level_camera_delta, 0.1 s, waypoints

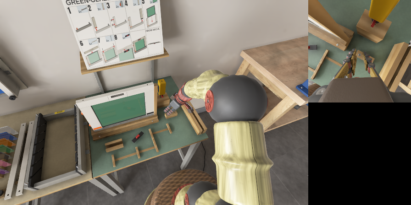R 96 786 558, -28 93 23, 65 1 76, 22. Base. Head -19 52. Camera 867, 0 79 62, 100 0 0

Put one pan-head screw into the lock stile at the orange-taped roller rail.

R500500500501500499500 B500499500 E502500
